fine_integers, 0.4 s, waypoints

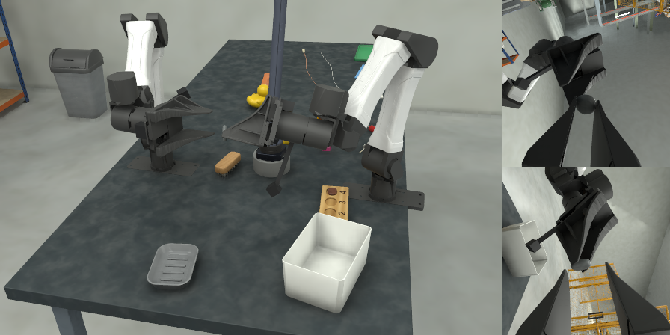R 285 -52 1119, 17 99 3, -5 -2 100, 46. L 306 0 1106, 15 -96 23, 86 24 45, 23. Camera 1136 325 1561, -81 -27 -51, -30 95 -4
28512,-5210,111858,1230,20849,21351,4600,30646,-12,110602,11277,8044,-7906,2316

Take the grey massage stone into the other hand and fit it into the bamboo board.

29349,-4174,110890,683,20646,21253,4600,30531,-16,110672,11311,7988,-7925,1315
